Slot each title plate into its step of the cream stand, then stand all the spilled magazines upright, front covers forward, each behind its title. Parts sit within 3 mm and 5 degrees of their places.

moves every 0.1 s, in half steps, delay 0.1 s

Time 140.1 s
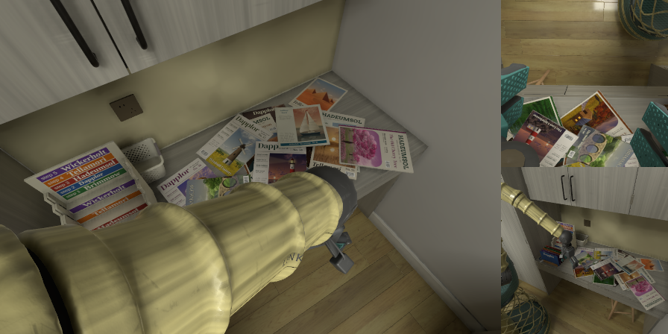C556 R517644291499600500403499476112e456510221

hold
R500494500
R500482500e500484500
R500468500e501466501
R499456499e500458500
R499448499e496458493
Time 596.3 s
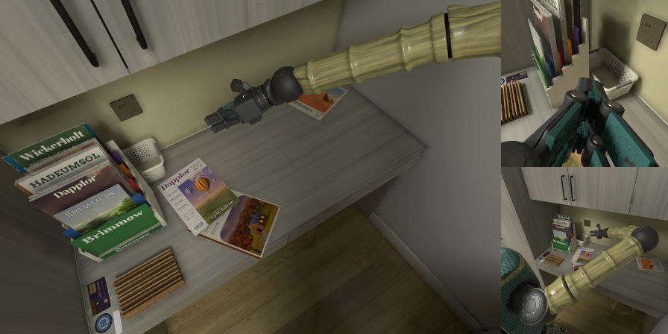C556 R466641382412547495511531594000e611559343

R612484550483540480500e524398445
R609496558483540483500e514418452
R606506564482540484500e509436460
R600518569479538490500e506460475
R595528575479538496500
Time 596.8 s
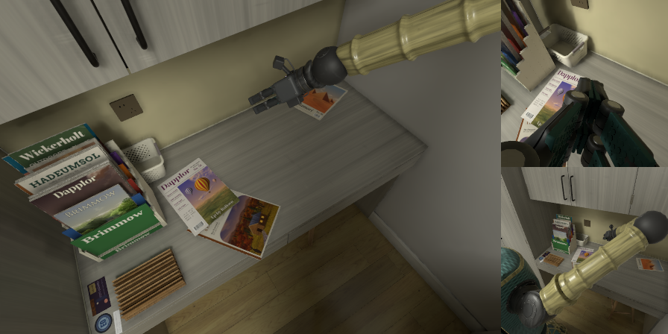C556 R496639397423561517549542576000e621536330

R588542579480536500500
R579550582482534504500
R571560582482532507500
R564566583483530511500
R559570582483528514500
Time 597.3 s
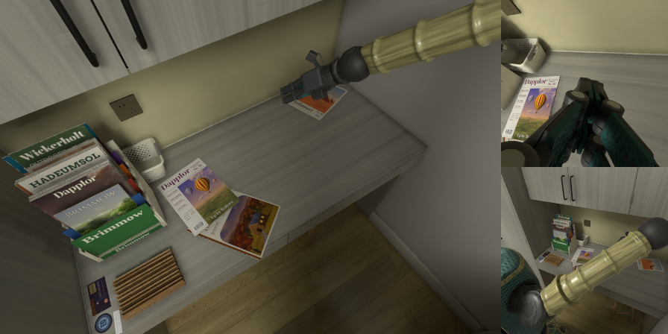C556 R519652419428563529568556548000e625541332

R558572581483528514500
R557572582484530516500
R555570583484530516500
R557570582484528516500e510588527
R555572583484528516500
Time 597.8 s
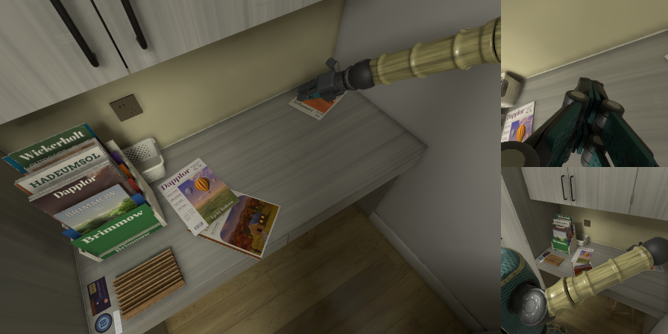C556 R535672442428558538567572518000e629562340

R557572582484528516500
R555570583484530516500
R554570582484530516500
R555572581484528516500
R555572581484528516500
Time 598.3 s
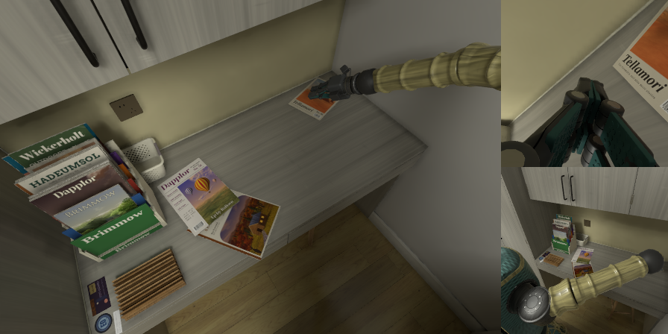C556 R551692464431555547557581488000e624584347

R552570581484528516500
R544566569489526514500
R534562554493522510500
R523556534494514506500
R511550520497508503500
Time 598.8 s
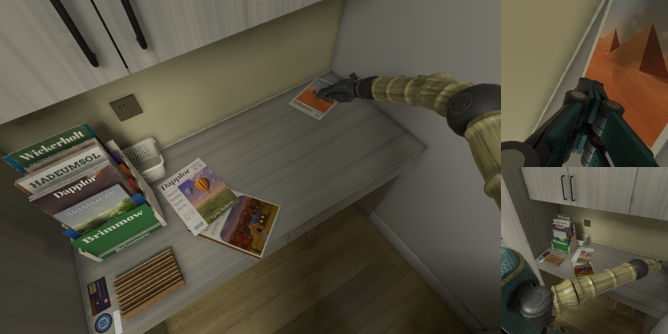C556 R564711483436554555542584467000e611612351

R501542510
R497534503501502501500
R497518500
hold
R499498499
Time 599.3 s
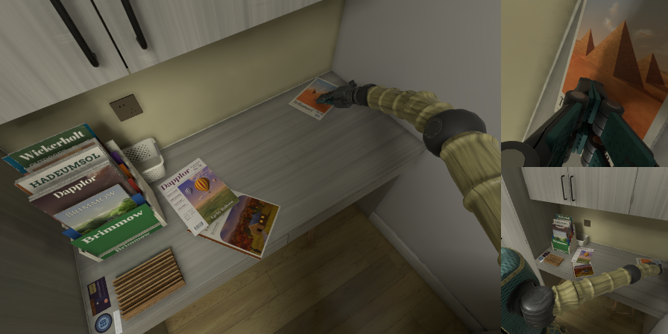C556 R565720485436553556540585465000e605627349

hold
R499500499
R499504499
R499508499
R497510497
R499508499
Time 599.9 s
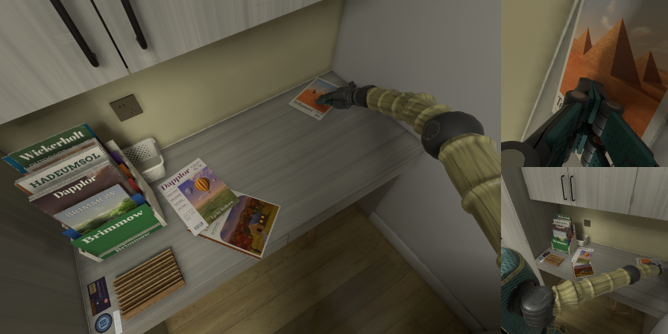C556 R565721485436553556540585465000e605629349

R499508499
R500510497
R500510497
R499508499
R499508499
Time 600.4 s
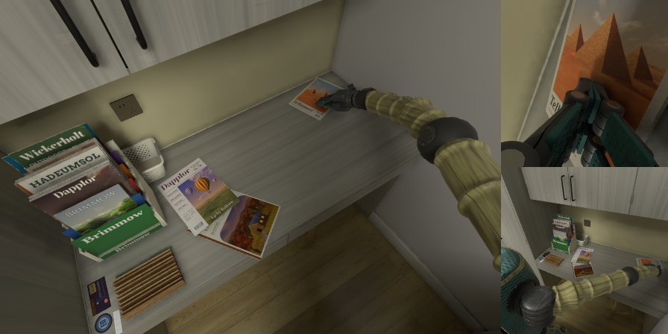C556 R565724484436553556540585465000e604633348

R499498499
hold
hold
hold
hold
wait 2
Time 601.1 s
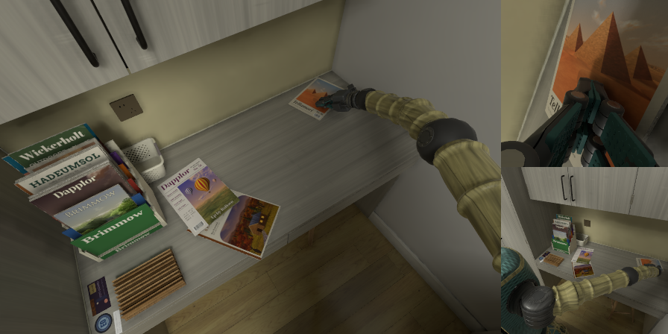C556 R565725484436553556540585465000e604633348

R499504499
R499512499
R499518499
hold
R500516486
R501514465499498499500
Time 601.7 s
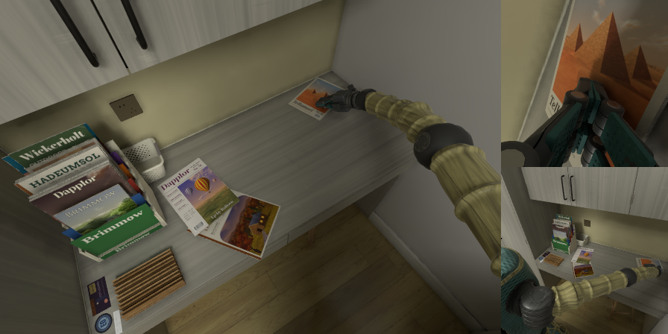C556 R565725484436552556539585466000e603636347

R503516446497494497500
R504516436497492497500
R504516434
R504516431497494497500
R504516431497492497500
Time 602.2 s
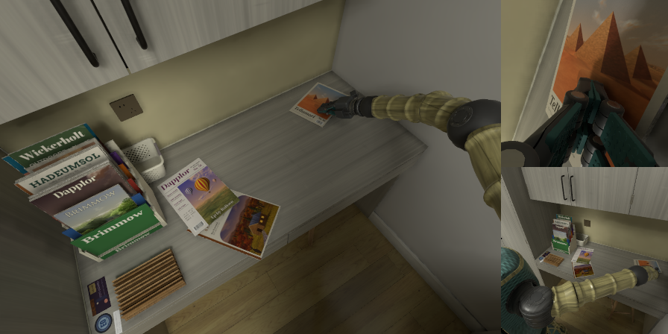C556 R566725473435552555540586467000e617619349

R506516432496490499500
R504516434496492499500
R504516434497492497500
R506516432497492497500
R506516432497492497500
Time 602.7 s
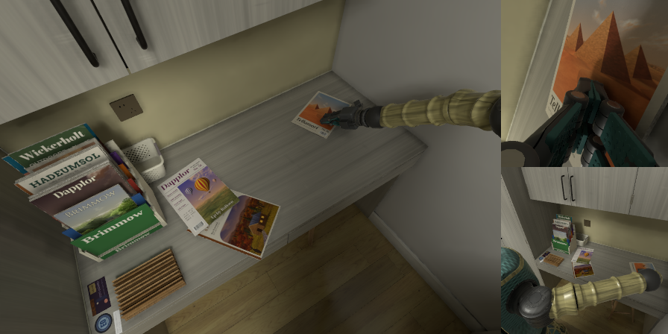C556 R566725456432552551542585470000e633610346

R506516432497492497500
R506516432497492497500
R506514432497492497500
R506516432496492499500
R507516434496492499500
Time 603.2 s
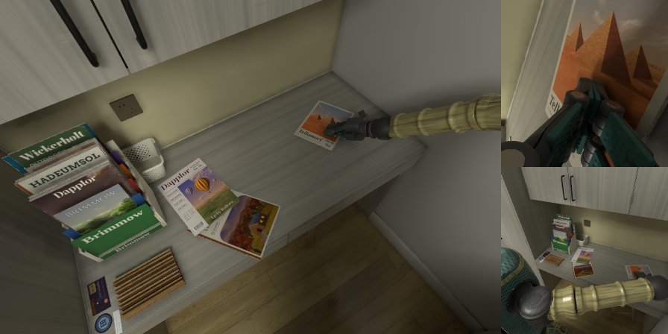C556 R568725440429552548544585472000e646606341

R506514435497492497500
R504514434497494497500
R506514432499494499500
R506514432499492499500
R506514432497492497500
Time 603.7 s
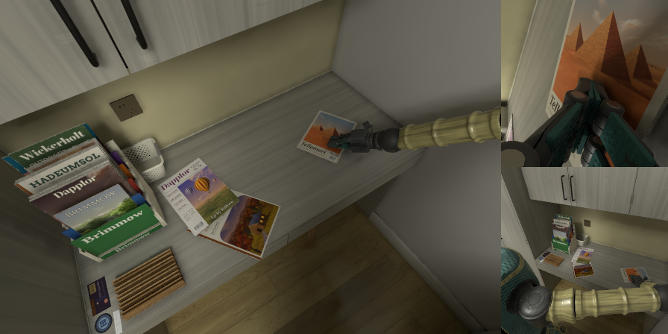C556 R569724424427552544545586474000e659605335

R506514432497492497500
R506514432497492497500
R506514435497492497500
R506514435497494497500
R506514432497494497500
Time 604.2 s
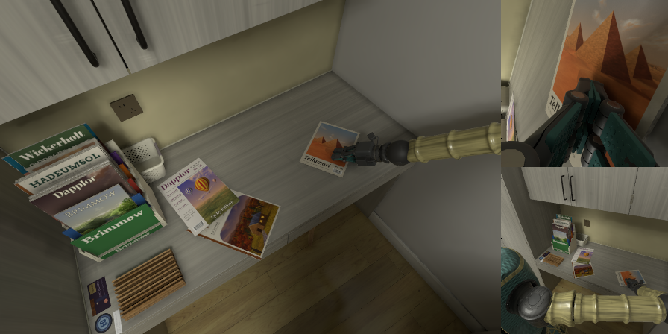C556 R570724408425552540546585476000e668604328

R507514431499492499500
R506514432499492499500
R504514434497492497500
R506514432497492497500
R506512432497494497500
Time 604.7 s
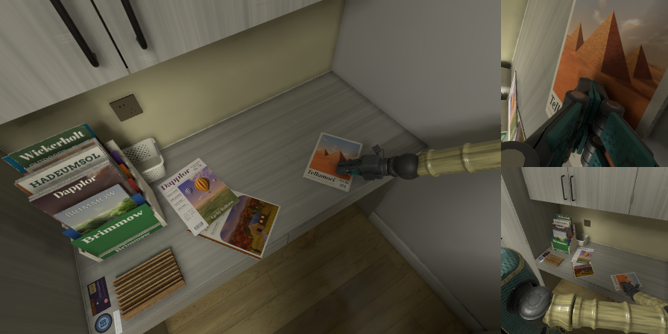C556 R571724391423552536547585479000e678605321

R507514434497494497500
R504514434497492497500
R504514439497492497500
R504512448
R504512465499496499500
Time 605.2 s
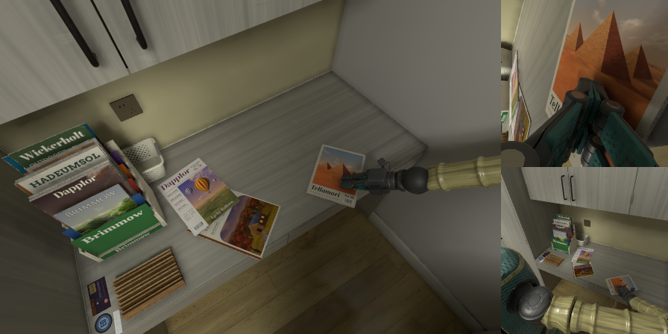C556 R572724376421552532549585481000e685605314

hold
hold
R500508494
R501490493
R506470489500500500540
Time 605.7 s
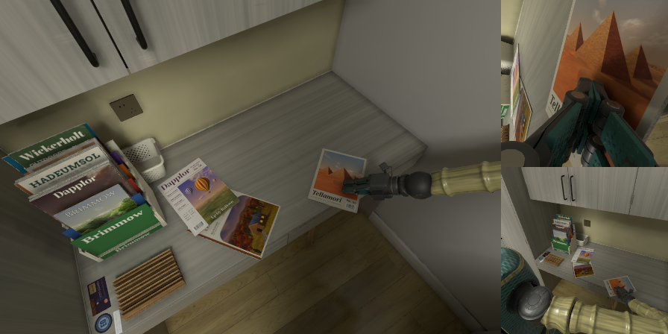C556 R572724372420552531549585482000e687606312

R523460466506504511540
R540468438511510525540
R557482418514512534535
R559498415517514540500
R547522434518512541500
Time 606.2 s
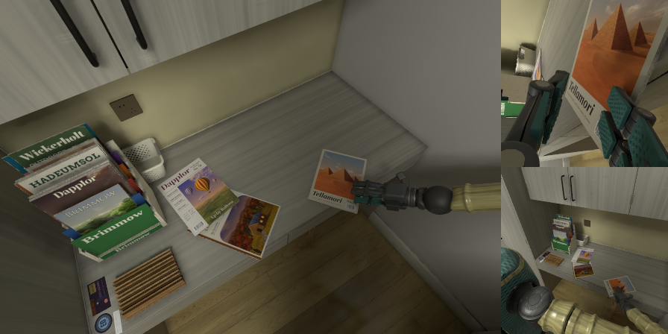C556 R581717359416537539534593485054e701609295

R531544458518506538500
R507552484517502531500
R484548501513502524500
R466530514507502516500
R453512521
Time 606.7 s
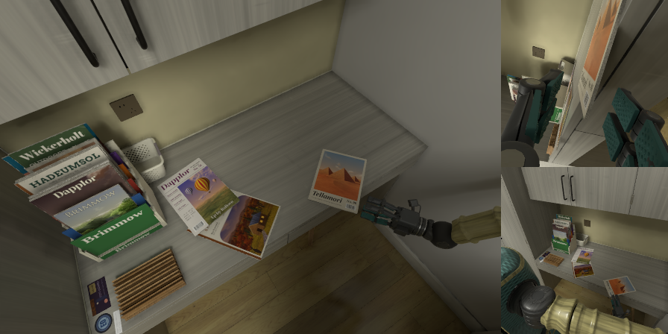C556 R586728351412502547502600499056e686619312

R455502523501500501500
R463500517501500499460
R482500510500500500460
R494500503500500500460
R500500500500500500469
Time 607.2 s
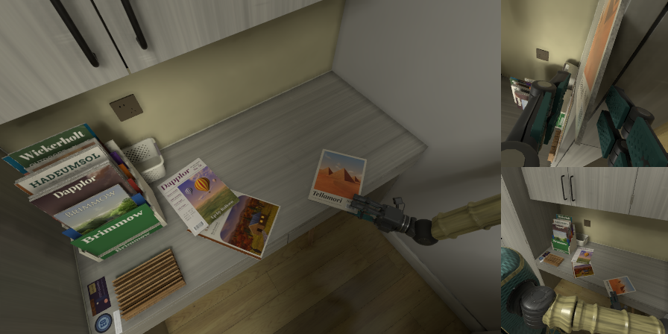C556 R577728355412500547500600500030e680621317

hold
hold
hold
hold
R499476499504500501500
R497450500511500503500
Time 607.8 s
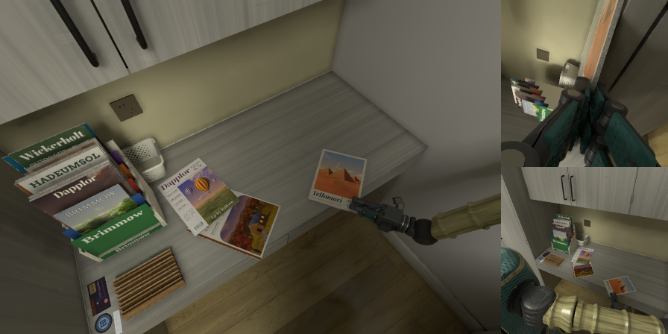C556 R577729355412500547500600500004e680621317

R493432496516504504500
R486432492516510507500
R467452484513524507500
R449478475507538504500
R441496469501544501500
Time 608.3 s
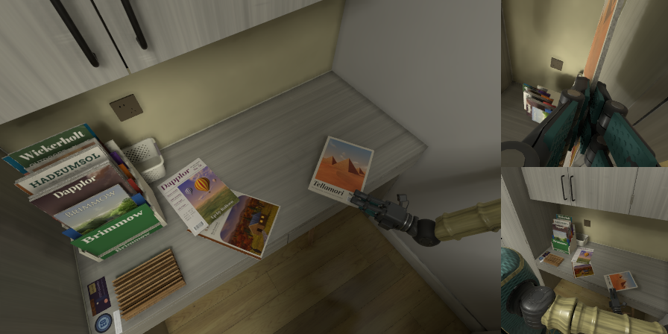C556 R574714354417492555497599511004e686618312

R438502469500546500500
R436506473500548500500
R439510479497546500500
R449518483496538501500
R459524484496530501500
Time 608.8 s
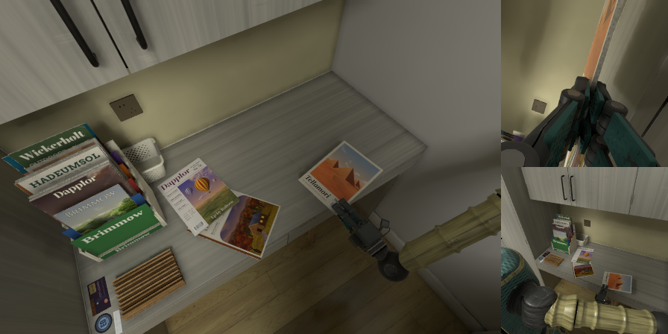C556 R558715347450493586502600509004e667634324

R473534490493520501500
R484544496492510503500
R494542497492502503500
R499534499493500501500
R499518499
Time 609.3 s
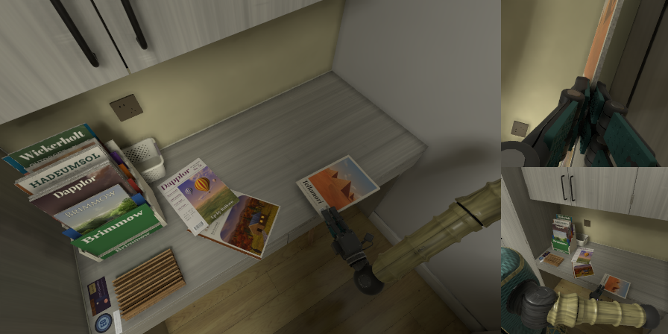C556 R552725345465499594501600501004e655646328

R499506499
hold
hold
R500498500501500499540
R500498500501500499540
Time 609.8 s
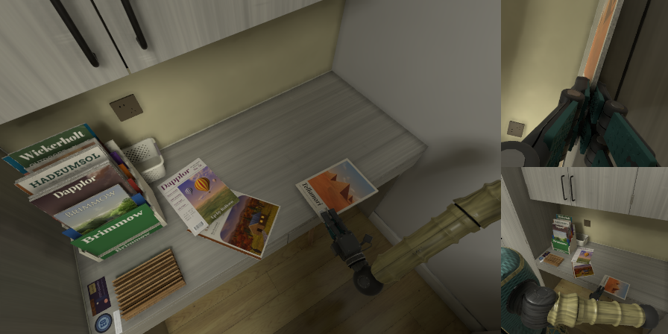C556 R552727345465501594500600499004e654647328

R499498499503500500540
R499500499501500501532
R500500500500500500500
R500500500
R501500501
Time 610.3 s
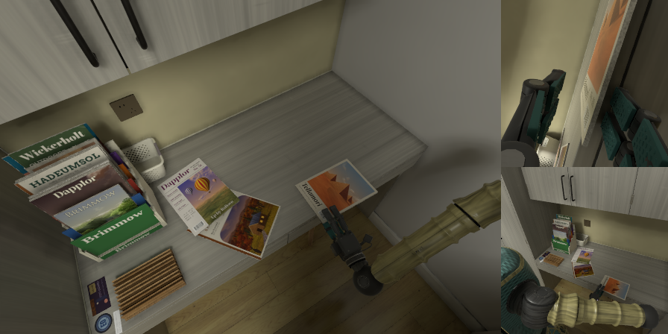C556 R552727345465500594500600500052e654647328

R517500508500498500500
R538500518500496500500
R558498527500494500500
R569498533500492500500
R574500534500492500500
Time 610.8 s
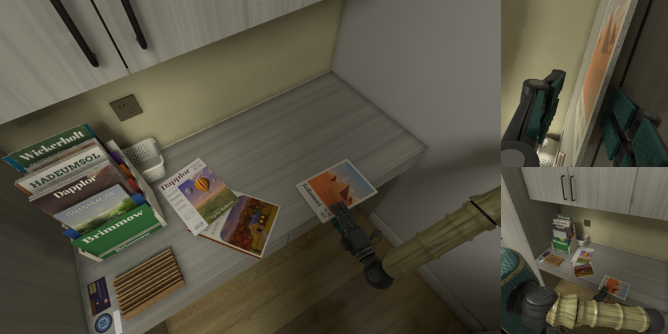C556 R562727350462500592500600500052e661642326

R575500535500492500500
R575498535500492500500
R575498535501492499500
R571498534501492499500
R565500531500494500500
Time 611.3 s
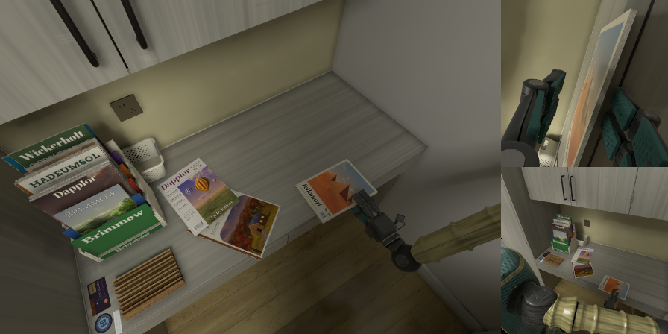C556 R582727359455500589501600501052e677631318

R549498524500496500500
R533500516500496500500
R516500507
hold
hold
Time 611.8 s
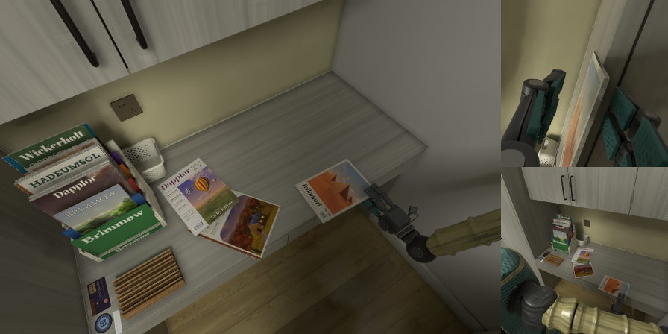C556 R592727364451499587500600501052e684625312

R497498500500500500460
R499498499500500500460
R500498500500500500460
R500500500500500500474
hold
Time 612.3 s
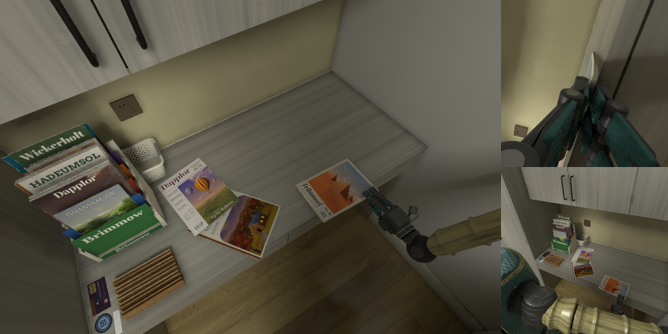C556 R592727364451500587500600500004e684625312

hold
hold
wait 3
R497496500
hold
hold
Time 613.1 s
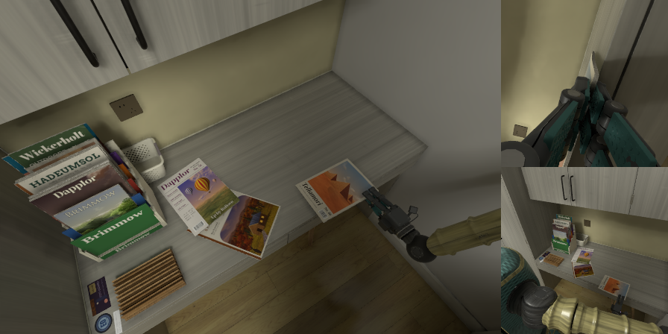C556 R592727364451500587500600500003e684625312

hold
R500482506506496494500
R499464516510492484500
R499444524516488476500
R497430531520486472500
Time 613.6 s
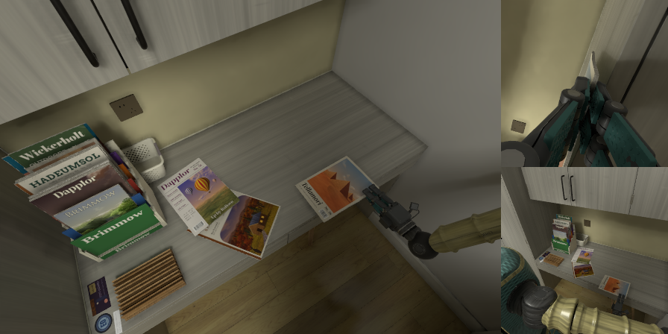C556 R592723366449500586507600504003e687622310

R492420531524482467500
R486418528528480466500
R479418524530480467500
R473418518530480467500
R469418514531482469500
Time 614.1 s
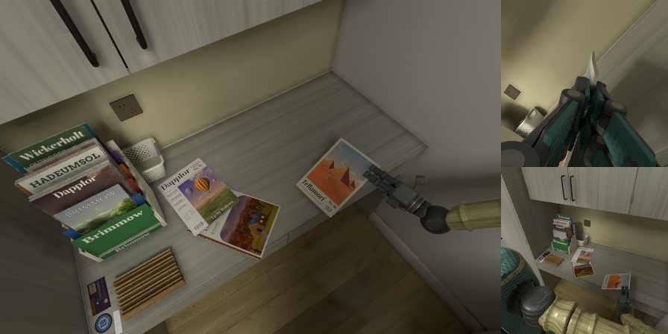C556 R589703374435501576535589529003e698612298

R463418511533482470500
R453412518531482475500
R449408528528484477500
R448406535527486482500
R446406537524486484500
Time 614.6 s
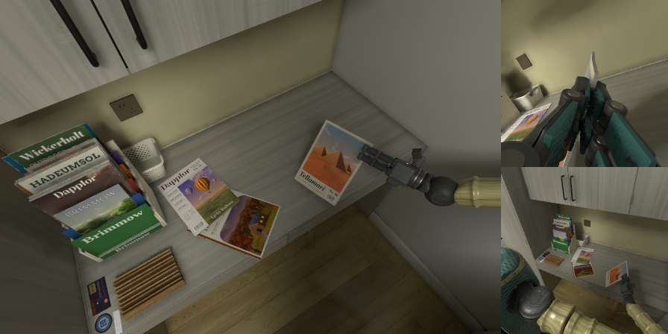C556 R578680379423502564550564558003e704608290

R441408534520486489500
R434412530517486492500
R422418521510484496500
R412420514503482500500e465486547
R402426507499480504500e456484558
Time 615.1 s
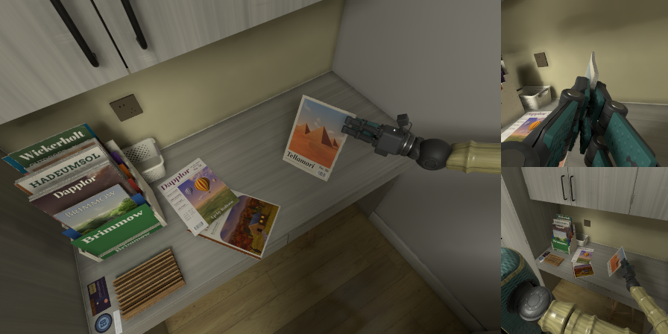C556 R560656388415501552547547575003e700605297

R397432501496480507500e449482565
R395434500493480507500e443476565
R395436497493480507500
R395434497493478507500
R395434500492478508500
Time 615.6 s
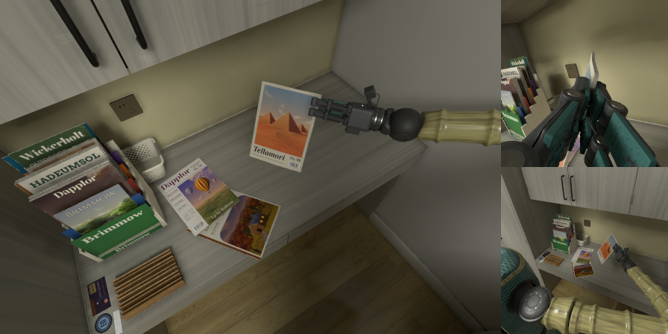C556 R532637389406500534529553580003e686598314

R395434500493480507500
R394436499493480507500
R393438500497478508500
R393444503501476507500
R390452506507476507500
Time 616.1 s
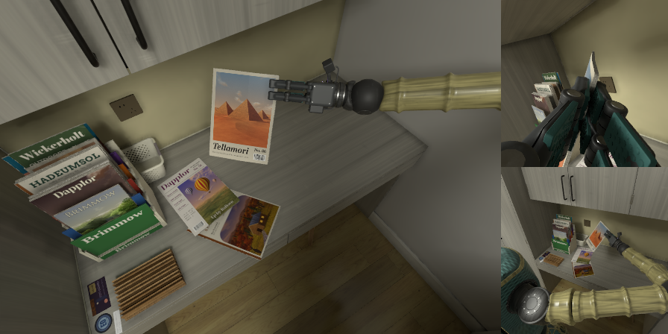C556 R503620389401495513508559581003e662584331

R385456507511474508500
R384464508517472508500
R384470511523472508500
R385478513530472510500
R390486514534472511500
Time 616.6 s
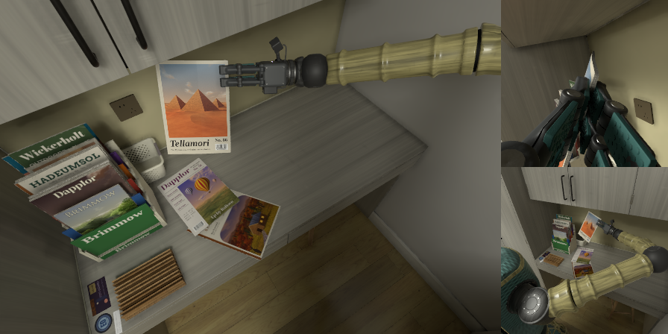C556 R472609392402489485482547586003e627574344

R397494516534474511500
R405498516535476510500
R415498514533478510500
R426498511527482510500
R446498508520488508500
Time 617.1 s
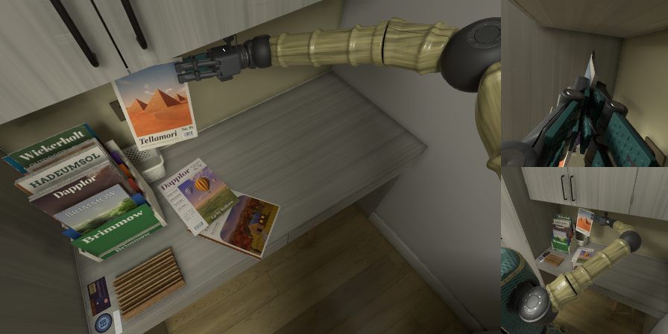C556 R445608396411490456455515588003e587578350

R467498504513492504500
R487498501
hold
R500498500500502503500
hold
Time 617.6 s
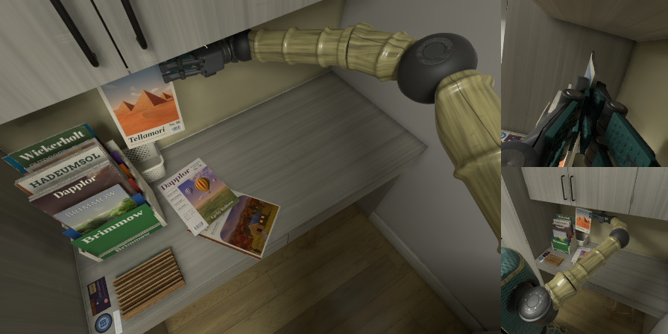C556 R437608397414493449449504586003e573581349

hold
R489500494500494500500
R479502487500490500500
R466502480
R459500476499498501500
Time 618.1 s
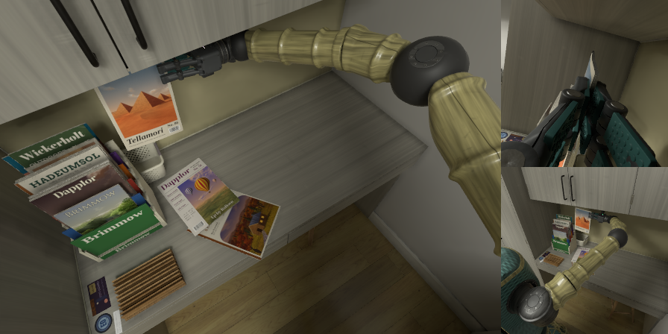C556 R435608396416493446446503584003e569583348

R460496475
R460498475
R459500473
R459500473
R456500473499500501500
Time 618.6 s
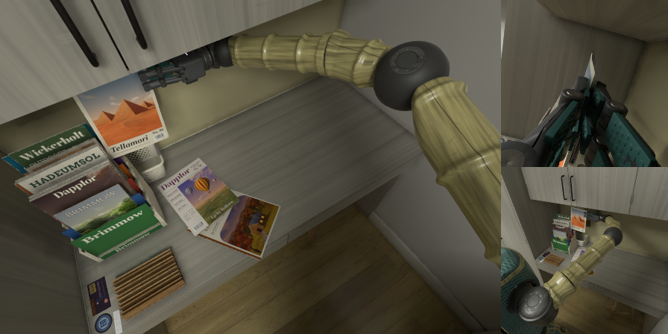C556 R424608390417493445445504583003e562583347

R452500472499500504500
R445502467496500507500
R438502463494502508500e462526493
R432502460496502507500e458524489
R432500458496500507500e453524484
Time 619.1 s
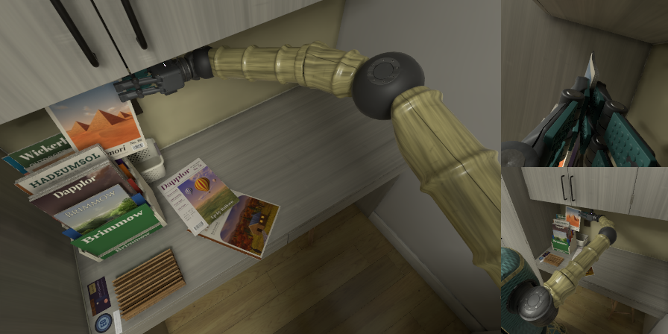C556 R409609382417488446445503584003e552587345

R434500459496500507500e453522482
R441498463e458516483
R455498472497500503500e466514486
R469498480
R483498489
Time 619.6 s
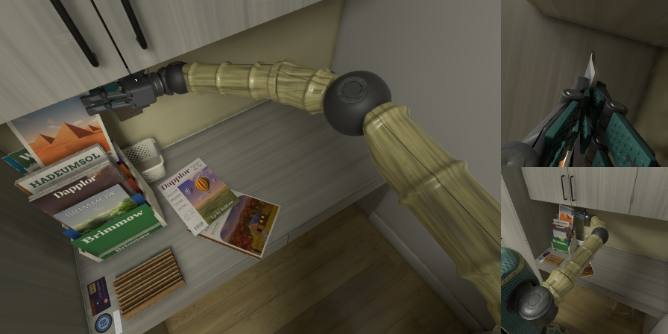C556 R393609372417484446445503583003e540592340

hold
hold
hold
hold
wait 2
R501500499
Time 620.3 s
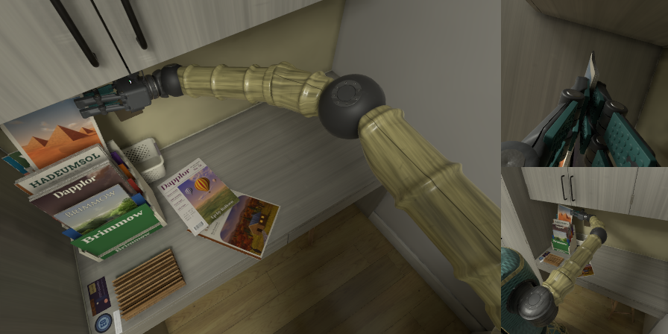C556 R391609370417483446445504583003e538592339

hold
hold
hold
R499510501499504501500
R499526504499508501500
R500540503
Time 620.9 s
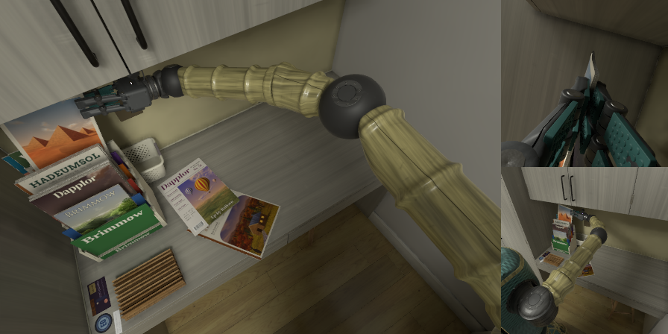C556 R390610370417483447446504584003e539593340

R501548501500502500500
R499550499
R500548497
R501550499
R501548499
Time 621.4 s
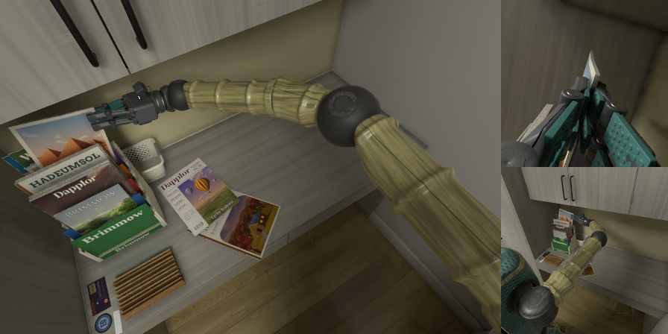C556 R390623371416483449448504585003e538600340

R499546499
R497544497
R494542494501502499500
R494542492503502497500
R493538493503500497500
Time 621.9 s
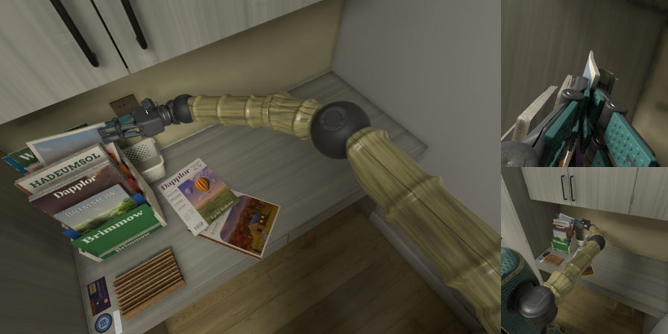C556 R390636370415484449448504585003e536608339

R493530493503500497500
R494516494
hold
hold
hold
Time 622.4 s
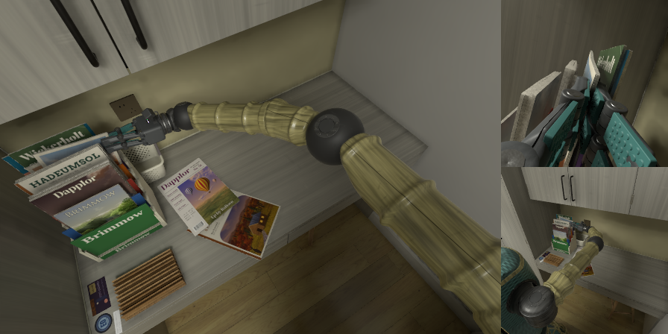C556 R389643369415487449448504585003e534610338

hold
R500500500
R500506500
R500510500
R499510499
R499510499
R500510500
